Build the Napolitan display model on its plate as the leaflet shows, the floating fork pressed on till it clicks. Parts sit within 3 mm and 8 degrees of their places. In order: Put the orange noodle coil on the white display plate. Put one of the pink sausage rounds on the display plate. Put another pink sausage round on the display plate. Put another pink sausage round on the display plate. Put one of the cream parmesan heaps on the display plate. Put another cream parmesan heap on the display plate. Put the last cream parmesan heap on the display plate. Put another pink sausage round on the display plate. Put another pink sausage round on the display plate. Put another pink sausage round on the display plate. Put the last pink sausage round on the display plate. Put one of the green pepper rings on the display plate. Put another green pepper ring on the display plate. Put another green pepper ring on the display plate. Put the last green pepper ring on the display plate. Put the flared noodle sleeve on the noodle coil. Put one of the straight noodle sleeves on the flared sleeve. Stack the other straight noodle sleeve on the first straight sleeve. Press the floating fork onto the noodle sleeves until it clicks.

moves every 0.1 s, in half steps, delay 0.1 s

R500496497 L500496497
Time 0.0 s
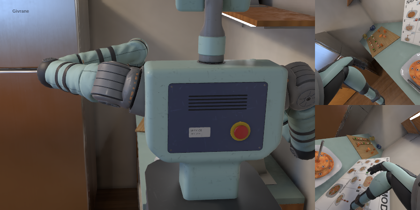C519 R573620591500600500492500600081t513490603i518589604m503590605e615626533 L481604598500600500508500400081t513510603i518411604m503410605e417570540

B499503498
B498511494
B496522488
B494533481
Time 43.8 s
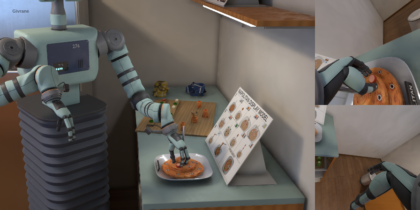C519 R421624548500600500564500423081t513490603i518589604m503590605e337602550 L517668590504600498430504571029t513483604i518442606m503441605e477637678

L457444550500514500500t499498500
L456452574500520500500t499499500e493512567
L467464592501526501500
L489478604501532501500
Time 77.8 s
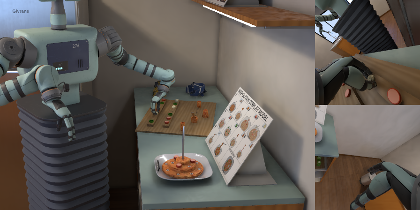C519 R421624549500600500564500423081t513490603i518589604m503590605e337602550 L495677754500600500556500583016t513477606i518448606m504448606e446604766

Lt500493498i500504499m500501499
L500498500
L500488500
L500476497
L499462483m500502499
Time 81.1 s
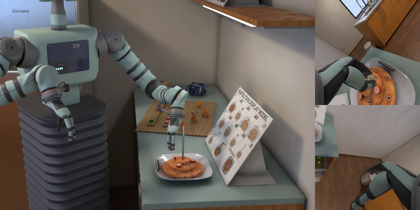C519 R421624548500600500564500423081t513490603i518589604m503590605e337602550 L512661603499600501511499599015t514475604i517448605m504448605e493628694

L501520484
L501510496
hold
L499498501
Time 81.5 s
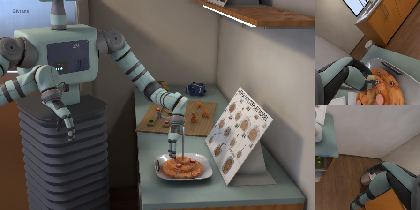C519 R421624549500600500564500423081t513490603i518589604m503590605e336602550 L512666598499600500509500600015t514475605i517448605m504448605e492629689

hold
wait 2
Lt499494499
L499496504
hold
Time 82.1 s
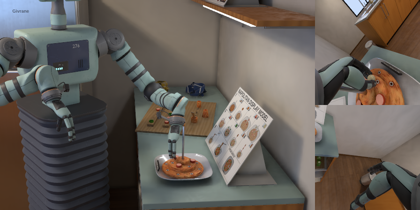C519 R421624549500600500564500423081t513490603i518589604m503590605e336602550 L512666598499600500509500600015t513475605i517448605m504448605e492629689

hold
hold
hold
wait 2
L500506500
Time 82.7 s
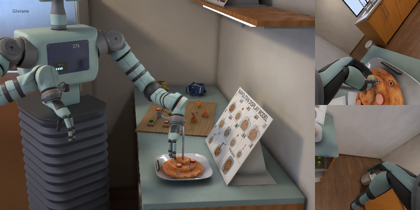C519 R421624549500600500564500423081t513490603i518589604m503590605e337602550 L512666598499600500509500600015t513476605i517448605m504448605e492629689

L499514499
L499514499
L499512501
L499508501
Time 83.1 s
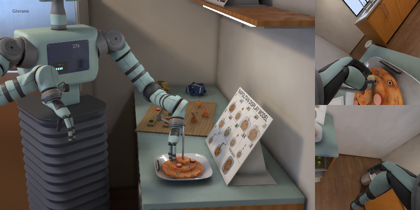C519 R421624549500600500564500423081t513490603i518589604m503590605e337602550 L512669598499600500509500600015t513476605i517448605m504448605e491630688

L499506501e491506495
L499504501
hold
hold
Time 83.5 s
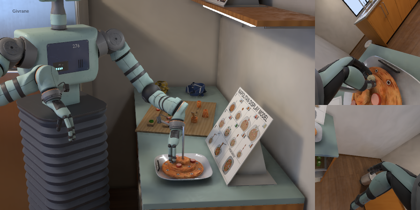C519 R421624549500600500564500423081t513490603i518589604m503590605e336602550 L512671598499600500509500600015t513476605i517448605m504448605e490631688

hold
L500502503
L500508503t500496499i500503499m500501500
Lt500499500i500501500
Lt500501500i500499500m500499500
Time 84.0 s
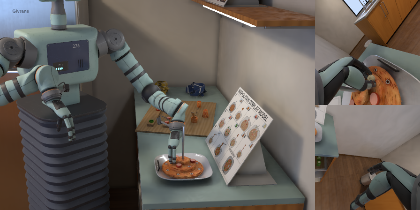C519 R421624549500600500564500423081t513490603i518589604m503590605e336602550 L512672598499600500509500600015t512476605i517448605m503448605e489631688

Lt500501500i500499500m500499500
Lt500502500i500498500m500498500
Lt500503500i500497500m500497500
Lt500505500i500495500m500495500
